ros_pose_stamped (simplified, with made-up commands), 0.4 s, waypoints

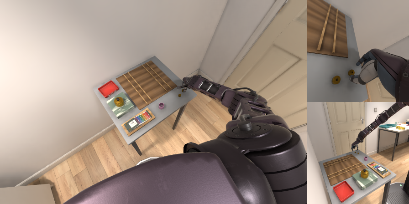R 501 -395 813, 0 0 -100, 93 -37 0, 20, tips 13 17 104, 13 61 105, 5 37 63, -8 34 56, -18 32 50. Base. Head -22 61. Camera 112 -28 1508, 46 -18 -87, -37 -93 0
pose: {position: {x: 0.5010, y: -0.3955, z: 0.8130}, orientation: {x: -0.826, y: -0.563, z: 0.001, w: 0.000}}
gripper: {position: 0.0198}
thumb: {thumb_x: 0.0127, thumb_y: 0.0165, thumb_z: 0.1044}
index: {index_x: 0.0128, index_y: 0.0614, index_z: 0.1051}
middle: {middle_x: 0.0053, middle_y: 0.0366, middle_z: 0.0627}
ring: {ring_x: -0.0084, ring_y: 0.0339, ring_z: 0.0556}
little: {little_x: -0.0181, little_y: 0.0324, little_z: 0.0504}
base: {forward: 0.0000, left: 0.0000, turn_left: 0.000}
head: {pan: -0.378, tilt: 1.056}

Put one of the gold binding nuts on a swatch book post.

pose: {position: {x: 0.4985, y: -0.3958, z: 0.7977}, orientation: {x: -0.826, y: -0.563, z: 0.001, w: 0.000}}
gripper: {position: 0.0117}
thumb: {thumb_x: 0.0127, thumb_y: 0.0229, thumb_z: 0.1044}
index: {index_x: 0.0128, index_y: 0.0559, index_z: 0.1052}
middle: {middle_x: 0.0053, middle_y: 0.0367, middle_z: 0.0630}
ring: {ring_x: -0.0084, ring_y: 0.0340, ring_z: 0.0557}
little: {little_x: -0.0179, little_y: 0.0324, little_z: 0.0505}
base: {forward: 0.0000, left: -0.0002, turn_left: 0.000}
